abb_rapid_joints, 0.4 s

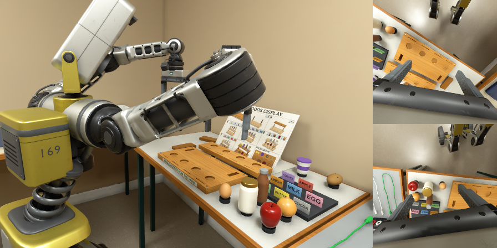R joints 6 114 17 117 -57 98 -148, 300 -354 285, 1 0 -100, 0 100 0, 110. L joints 127 0 -100 63 -53 98 -118, 434 -41 333, 0 0 -100, 0 100 0, 110. Torso joints 337. Base. Camera -284 -666 462, 77 60 -24, 62 -78 3
T_ROB_R: MoveAbsJ [6.3,114.5,17.4,117.5,-57.1,98.2,-147.7], vmax, fine, tool0;
T_ROB_R: g_MoveTo 110.0;
T_ROB_L: MoveAbsJ [126.7,0.0,-100.3,62.8,-52.9,98.4,-117.8], vmax, fine, tool0;
T_ROB_L: g_MoveTo 110.0;
Set_torso [336.8];
Set_base [0.0,0.0,0.0];

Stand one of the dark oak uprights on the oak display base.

T_ROB_R: MoveAbsJ [6.2,114.7,17.5,117.4,-56.9,98.1,-147.6], vmax, fine, tool0;
T_ROB_L: MoveAbsJ [126.8,0.3,-100.2,63.3,-52.9,98.3,-117.5], vmax, fine, tool0;
Set_base [84.4,6.7,9.0];
